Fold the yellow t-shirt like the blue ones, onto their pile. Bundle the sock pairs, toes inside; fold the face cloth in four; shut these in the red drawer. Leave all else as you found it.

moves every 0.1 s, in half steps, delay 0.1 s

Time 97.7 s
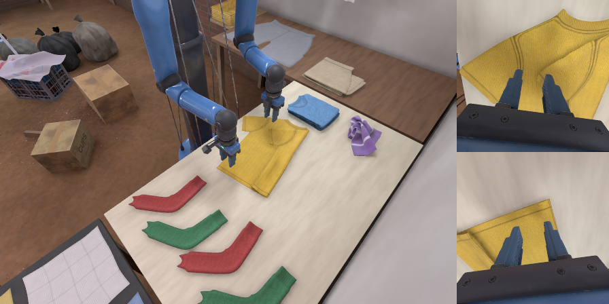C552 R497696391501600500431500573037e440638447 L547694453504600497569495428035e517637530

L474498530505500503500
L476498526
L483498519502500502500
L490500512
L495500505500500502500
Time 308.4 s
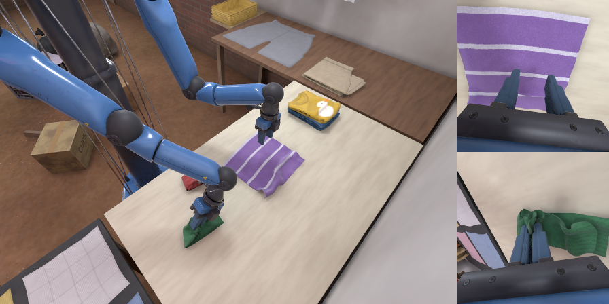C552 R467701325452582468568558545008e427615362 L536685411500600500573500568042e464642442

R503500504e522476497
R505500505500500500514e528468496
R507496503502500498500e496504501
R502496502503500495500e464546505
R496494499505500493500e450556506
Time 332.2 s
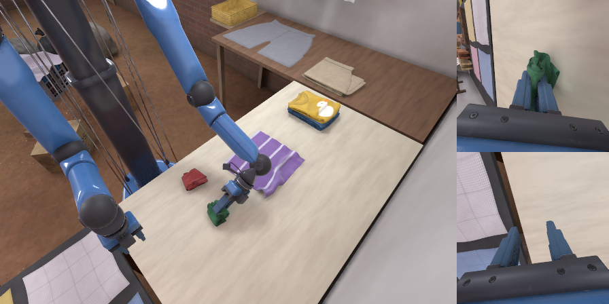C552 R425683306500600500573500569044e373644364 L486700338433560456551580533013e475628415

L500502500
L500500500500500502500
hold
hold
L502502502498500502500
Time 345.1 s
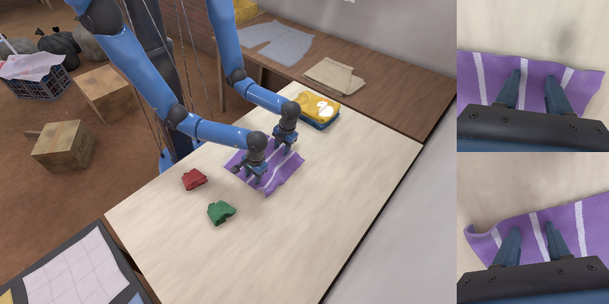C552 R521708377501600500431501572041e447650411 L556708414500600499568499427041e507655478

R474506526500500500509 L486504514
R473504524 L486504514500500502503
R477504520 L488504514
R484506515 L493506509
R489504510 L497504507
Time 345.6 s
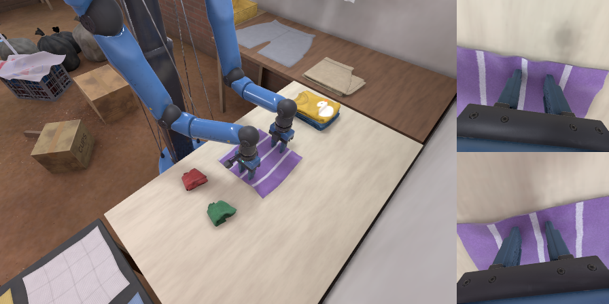C552 R515708383501600499431501572040e441653414 L553708417500600499568499427037e505656481

R495498505 L497498505
R498488500 L500490500
R501474496 L505478495
R507462491 L511466492
R513464482 L518468485
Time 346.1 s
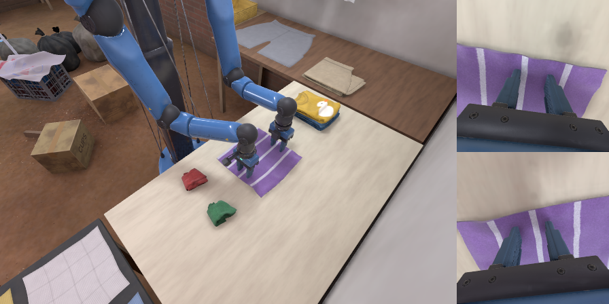C552 R514704383501600500431501572040e441653414 L553704417500600499568500427040e505656480

R520472473500500500497 L525474478500500500497
R529478463 L532480471
R537482454 L537484466500500500496
R539488451 L539488464
R535492454500500500500 L537492464
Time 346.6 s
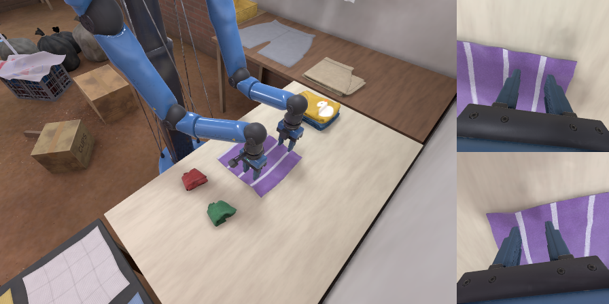C552 R521697375501600500431500572040e449649409 L561699411500600500568500427039e512652473

R527494465 L526496474500500498500
R517496479 L516498483
R507498491 L507498493
hold
R500500500
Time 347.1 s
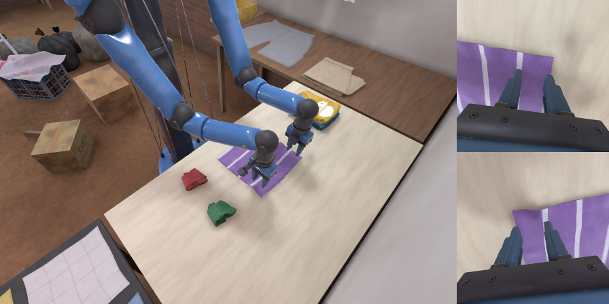C552 R527696367500600500431500572037e456644403 L567698404500600500568500427036e517648466

hold
hold
R502504500 L502502500
R502508500 L504506499
R506516499 L506512499
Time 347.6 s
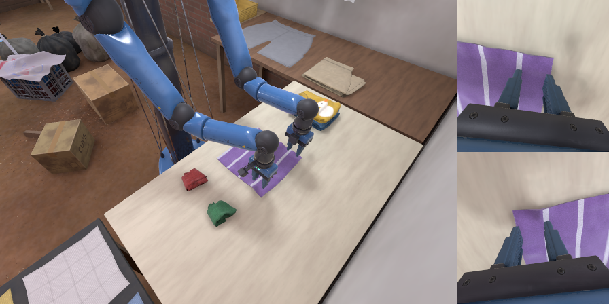C552 R528697366501600500431500572037e456644403 L567698404500600500568499427036e517648466

R508524497 L508520501
R508530497 L510526500
R506532497 L508528499
R502530498 L504528499
R500526500 L500526502
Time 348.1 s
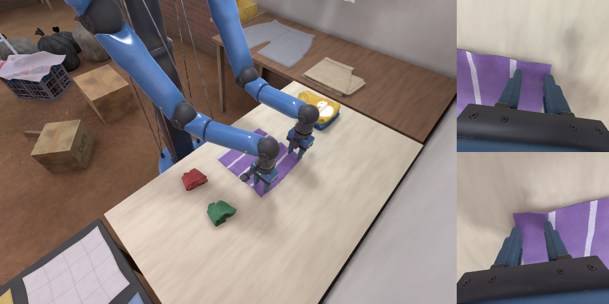C552 R529706366500600500431500572037e458642402 L570706404500600500568500427036e518647466

R500520500 L500518502
R500510500 L500510500
R500506500500500500497 L500506500
R500506500500500500496
R498506500500500500508
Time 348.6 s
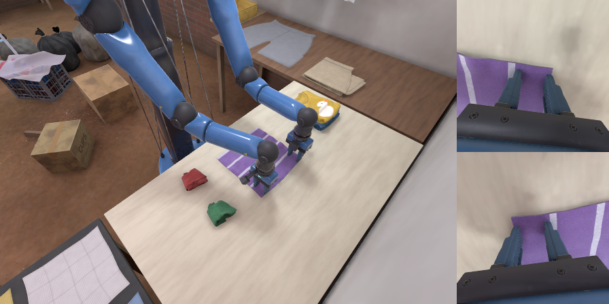C552 R529708366501600500431501572037e459642402 L570708404501600499568499427036e518647466

hold
hold
R500506500500500502503
hold
hold
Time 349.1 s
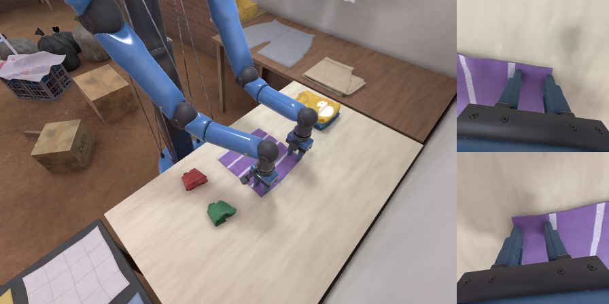C552 R529708365500600500431500572037e459642402 L570708404500600499568499427036e518647466

hold
R496506503500500500491 L498504502500500500492
R495504505500500500490 L497504505500500500490
R493504507500500500490 L495504507500500500490
R493506507 L493504507
R493504507500500502490 L493504507500500502490
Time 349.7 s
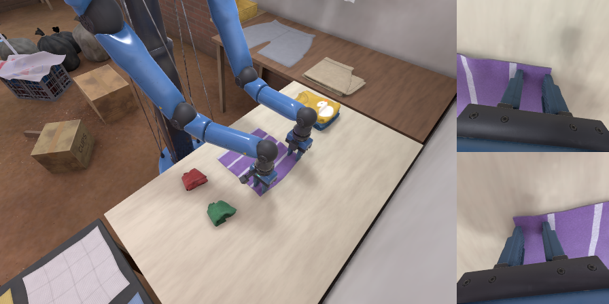C552 R529708366501600499431501572027e457643403 L569708405501600499568499427026e517648467

R493506507502500502490 L493506505502500502490
R495506507502500500490 L495504505502500500490
R493504505500500500490 L493504507500500500492
R491504507 L493504507500500500494
R493506507500500502491 L493504507
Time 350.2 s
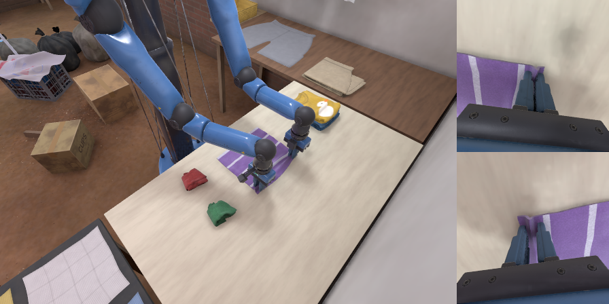C552 R527708368501600500431501572017e456644404 L568708406501600499568499427005e516649468

R495506505500500502492
R496504503500500500493
hold
hold
hold
hold
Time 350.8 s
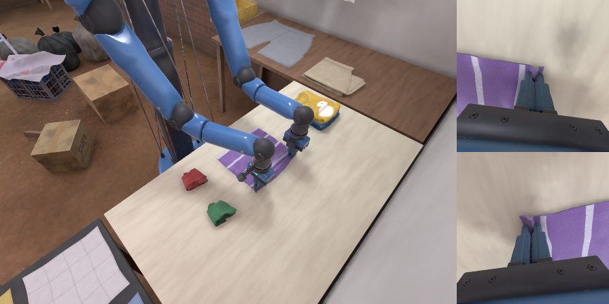C552 R527708368501600499431501573006e455645405 L567708407501600499568499427005e516649469

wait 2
R498498502500500500500 L498498502498500500500
R497490505498500498500 L497490505495500497500
R495476507493500493500 L495476507493500493500
R491462509488500490500 L491460509490500489500
R484454515486500488500 L484452515488500488500
R477452522486500486500 L479452521486500486500
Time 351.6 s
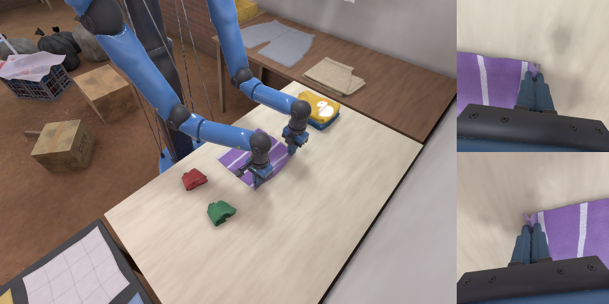C552 R526703369506600494431508572006e451648408 L566703408506600494568492427005e512652473

R474456526486500486500 L474458526486500486500
R470462531486500486500 L470464531486500486500
R469470533486500488500 L469470533486500488500
R465476536486500488500 L465476536486500488500
R463482538488500488500 L463482538486500488500
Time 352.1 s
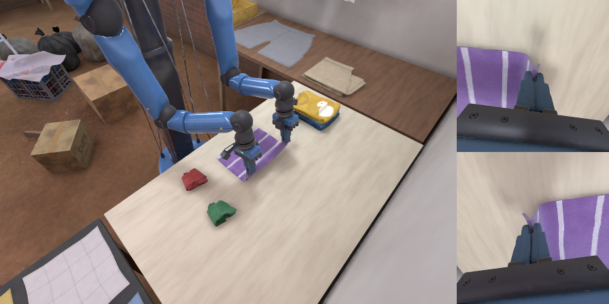C552 R518691377519596480434527570006e436656417 L559691416518596480566473430005e500658487

R462488540488500488500 L464486540488500488500
R462494540486500488500 L462494540488500486500
R461500538486500488500 L461502538486500486500
R461506538486500486500 L463506538486500488500
R463512538486500486500 L463510538486500488500
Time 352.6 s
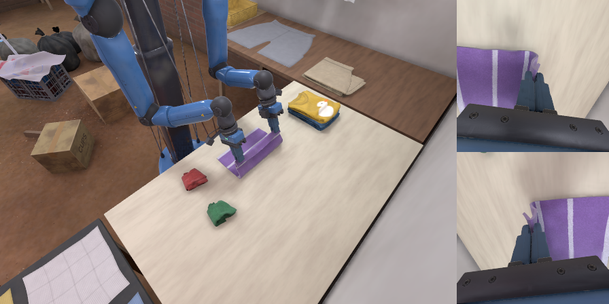C552 R508689388530590468438544565006e416660426 L548689427530590468561456435005e485660507

R465520536486498486500 L465520536486500486500
R469528533486498486500 L469528533486500486500
R472536529486500486500 L472536531486500486500
R477542524486500486500 L477542524483500484500
R484542517488500486500 L484542517486500486500
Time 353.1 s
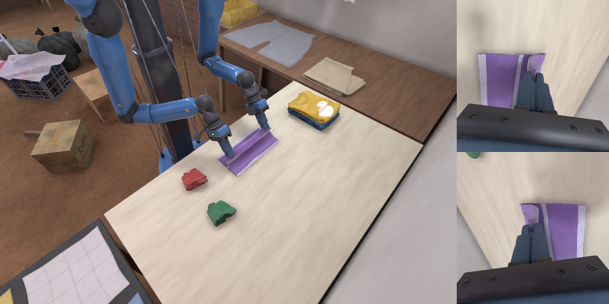C552 R499695398542580456445560557006e395659428 L539695436541580456555440442005e471654528

R490538512488500488500 L489538510488500488500
R495530505493500491500 L495530505491500491500
R498518502495500495500 L498518502493500495500
R500508500
R500502500 L500502500
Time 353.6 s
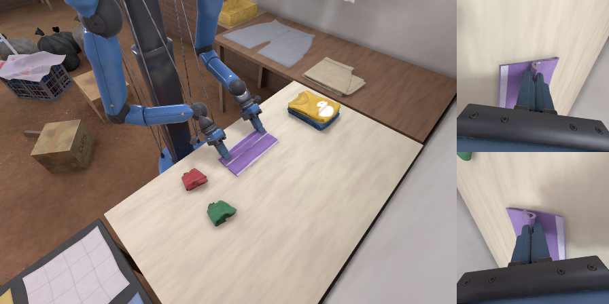C552 R496704401549570449451571551006e388657426 L537704439549571448548429449005e467650537

hold
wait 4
L502500500
hold
hold
hold
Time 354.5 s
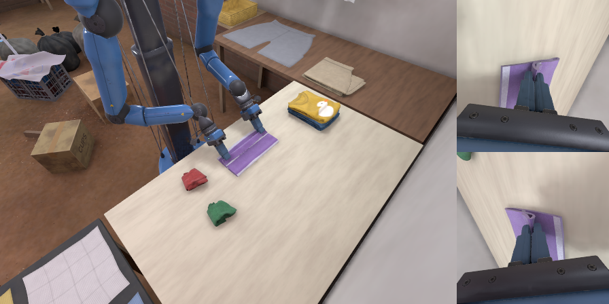C552 R496704401549571449451571551006e388657426 L537704439549571448549429449005e467650537

R498502502 L498500502
R497502505 L495502505
R495502505 L495502507
R497502505500500500506 L495502505500500500507
R500498500 L498498500
R503496495500500500514 L502496498500500500515
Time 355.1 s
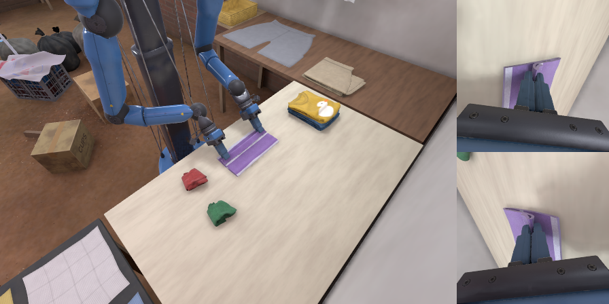C552 R495705402549571449451571551006e387657425 L536705440549571448548429449005e466649538

R503494495 L505494495
R503492495500500500521 L505494495500500500508
R505492495 L505494495
R504496497 L504494497
R502496498
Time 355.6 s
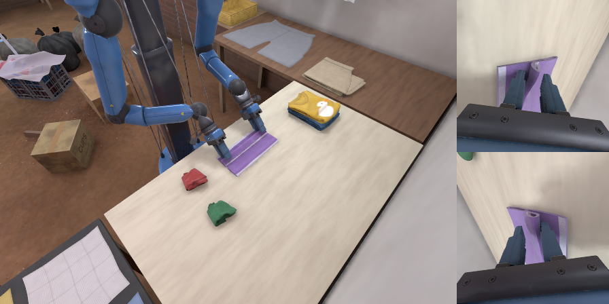C552 R496703400549571449451571551028e388657426 L537703439549570448548429449028e467650537

hold
R500500500
hold
hold
R502498500502500502503 L500498498502500502503
R502496500507500505510 L500496498507500505510
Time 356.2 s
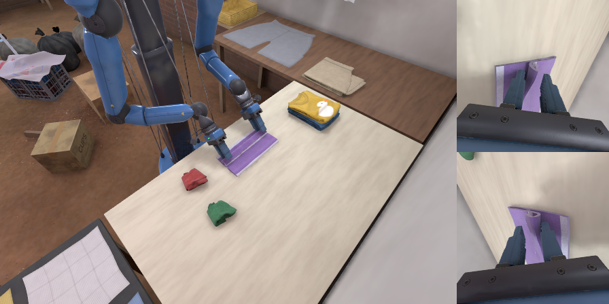C552 R496703400549571449451571551028e388657426 L537703439549570448548429449028e467650537

R502494500512500512500 L499494496512500512500
R502494502517500518511 L499494496517500518517
R506496501521500521500 L501496494521500521500
R507500503524500525503 L499500492526500524503
R509502503526500526500 L496502490526500526500
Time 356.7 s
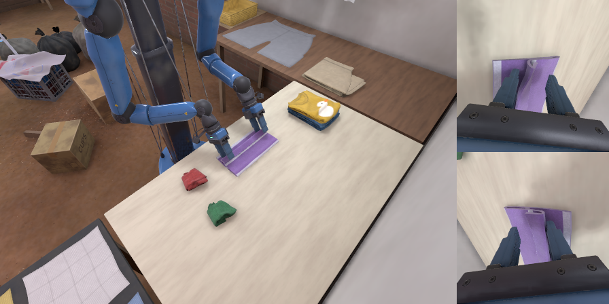C552 R497702400539582459443557560045e394658428 L537702438539582458556443440045e470654529

R510506502526500526500 L496506490526500524500
R511506504526500524500 L496508490528500524500
R511508506526500524500 L495508491526500526500
R513510506526500524500 L494510489526500526500
R513512506526500524503 L494514489526500524503
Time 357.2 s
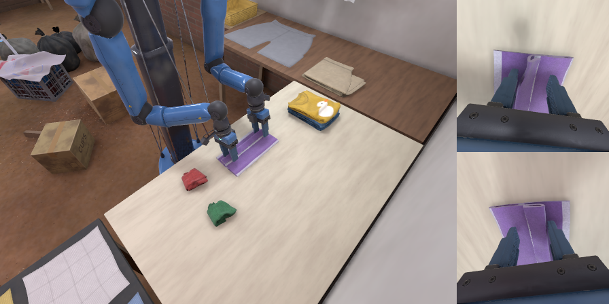C552 R500703401517597482433525570048e412660427 L536703435517597481566475430048e482659512

R507512507521500521500 L495512493521500521500
R501512508517500516500 L494510499517500516500
R494508511510500511500 L489508506509500509500
R490502512 L488504512
R490502512500500500497 L490500512
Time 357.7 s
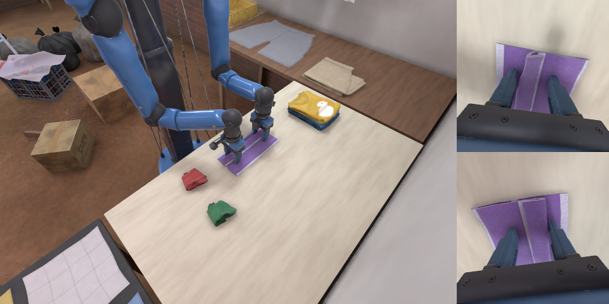C552 R501707404500600500431500572051e424659424 L534707435500600500569499427051e489660501

R491502509 L491500509
R489500510500500500509 L489502510
R486500512 L486502512
R482500517 L483500519
R479500521 L481500521
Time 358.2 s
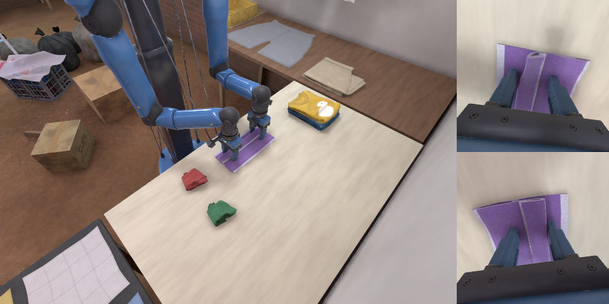C552 R498707407500600500431500572048e421659425 L531707437501600499569499427051e487660504

R479500523 L479500521
R479502523 L479500521
R479500521 L479500523
R477500522 L479500523
R477500524 L477500524
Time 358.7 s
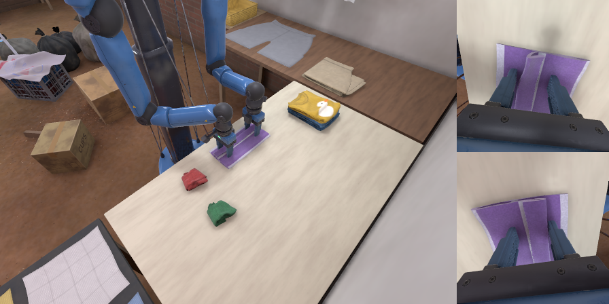C552 R493707413500600500431500572050e415660427 L525707444501600499569499427051e483659511

R477500524 L477500522
R481498519 L481498519
R484496515 L484496517
R490488512 L488488512
R491484509 L491482509
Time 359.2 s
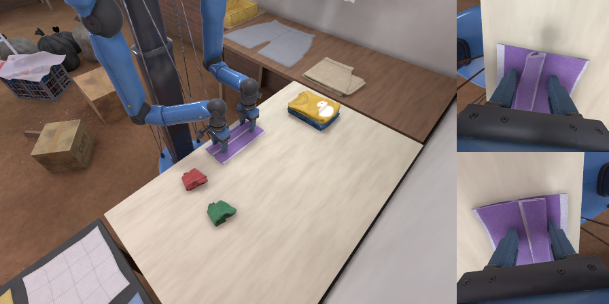C552 R487706419500600500431500572050e408660427 L519706450501600499569499427051e478658518

R493484507 L495484507
R497490505 L496490503
hold
R500498500 L500498500
hold
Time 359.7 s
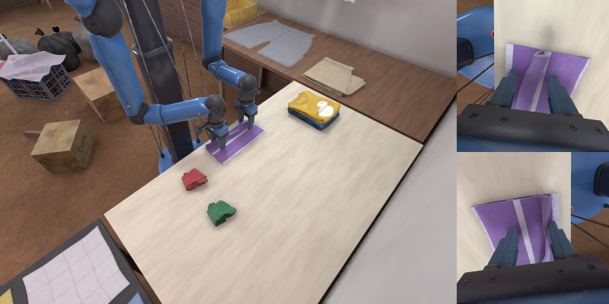C552 R486703420500600500431500572050e407660428 L518703451501600499569499427051e478658519

hold
hold
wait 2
R498492502 L499494504
R493484505 L495484509
R487476510 L492476511500498500500
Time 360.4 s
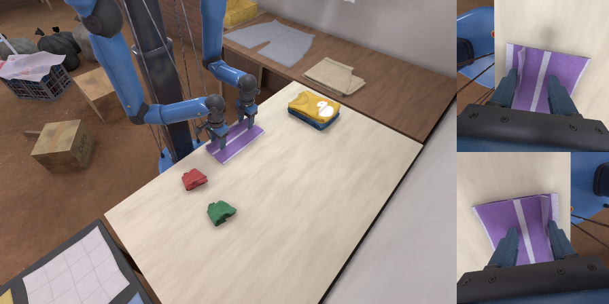C552 R485702420500600500431500572050e407660428 L518702451501600499569499427051e478657520

R485470510498500498500 L490472514500494500497
R488476504497500496500 L496478511500482502497
R490484498495500497500 L503488506500470502500
R491490493493500495500 L506494499500466500500
R493492491495500495500 L508494499502464500496
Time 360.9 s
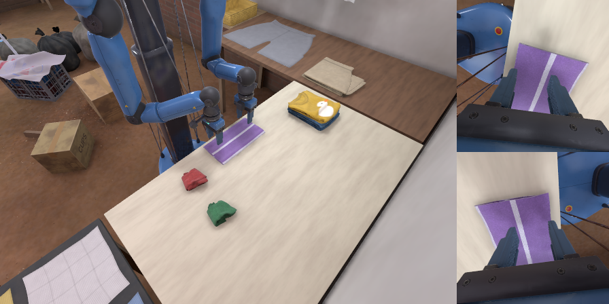C552 R482696422502600498431503572050e404660428 L517697454500600499578499437051e477657521

R491492491495500495500 L508494499502464500500
R488492490493500495500 L508496499500464500500
R490494489493500495500 L510498498500464500500
R490496487495500495500 L510498498500464500500
R488496488495500495500 L510498496500464500500
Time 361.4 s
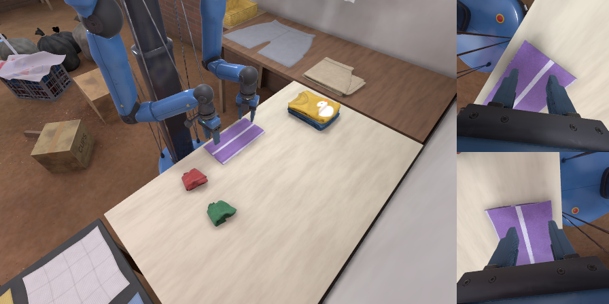C552 R480694419508599492431511572050e399659428 L519695454500600500595500468047e478658518

R488494488493500493500 L510498496500464500497
R488494488493500493500 L508498499500464500500
R488494488493500493500 L506500499500464500500
R488494488493500493500 L508500499500464500500
R488494486491500491500 L508500499500464500495
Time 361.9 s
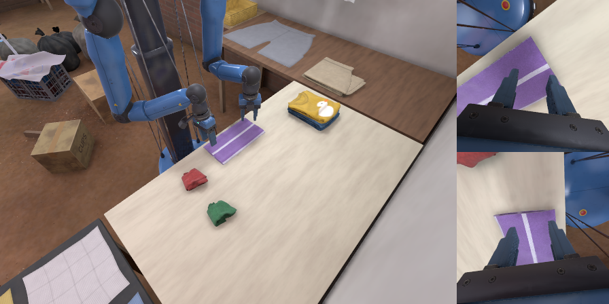C552 R476692415515598485432521571050e390658428 L522695453500600500600500507044e478658516

R485494484491500491500 L508500499500464500500
R485494484491500491500 L508500497500464500500
R485494484491500491500 L506502497500466500500
R483494484493500493500 L506502499500466500497
R483494484493500491500 L508502499500464500500
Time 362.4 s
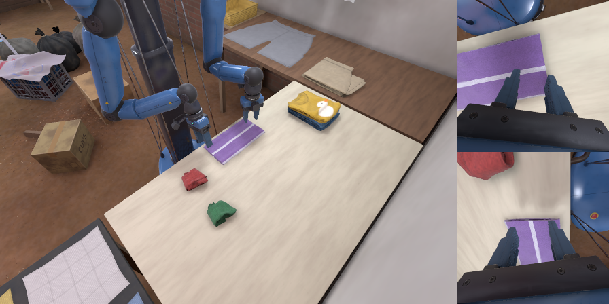C552 R472691411522595478434531569050e382655429 L524695452500600500593500537042e479658515

R485494482491500491500 L508504499500464500500
R485494484491500493500 L506504499500468500500
R486494488493500493500 L506502497500474500500
R490496489 L504502497500480500500
R495498493498502498500 L502502500500488500500
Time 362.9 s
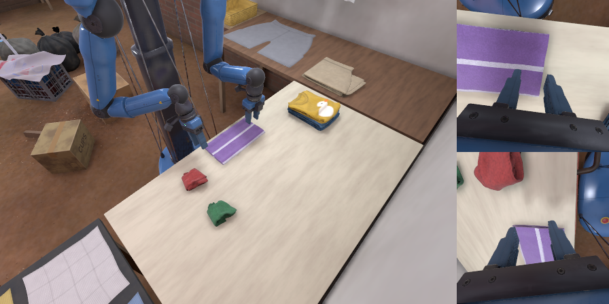C552 R468689407529591471437541566050e373652430 L526696452500600500577500564039e480659513

hold
hold
hold
L500498498
L502498498 B499500500
L504500497 B498500500
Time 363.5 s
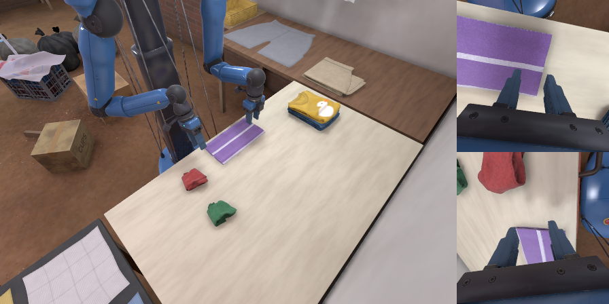C552 R467689406529591469438542566050e372651431 L526697452500600500573500568039e480659513

L503500495 B497500500
L505498493 B495500500
L507500493 B494500500
L509500493 B494500500
L511500490 B493500500
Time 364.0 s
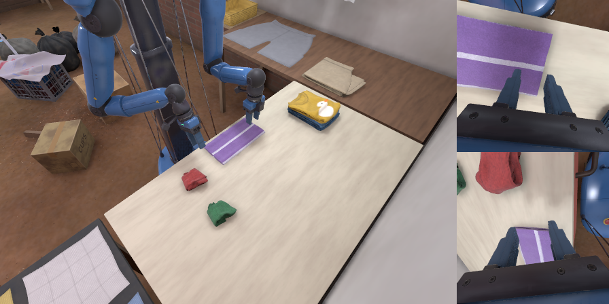C552 R466689407529591470438542566050e371651432 L526697452500600500573500568039e479659513

L512500488 B492500500
L512498486 B491500500
L514498486 B490500500
L514500486 B488500501
L516500483 B488500501
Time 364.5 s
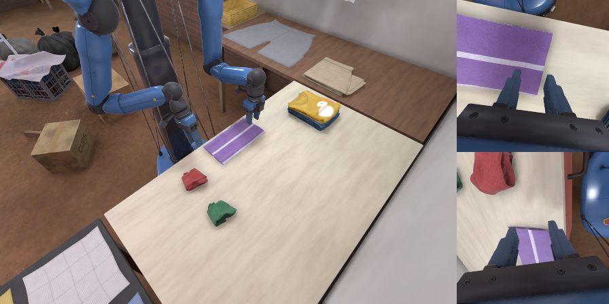C552 R463689411529591470438542566050e368651435 L526697451500600500573500568039e479660512

L518498483 B488500500
L519498481 B487500500
L519500479 B486500500
L519500481 B485500500
L521498479 B485500500
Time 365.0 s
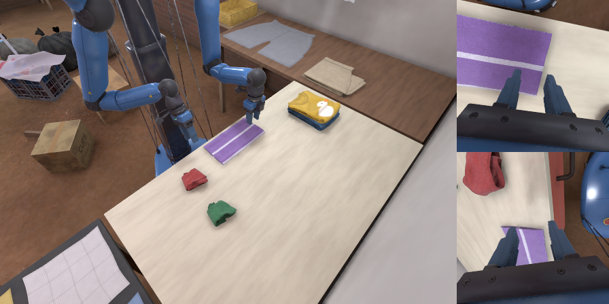C552 R457689417529591470437542566050e361651442 L526697452500600500573500568039e479660512

L521498479 B485500500
L521500479 B484500500
L523500476 B484500500
L523500476 B484500500
L523498476 B483500500
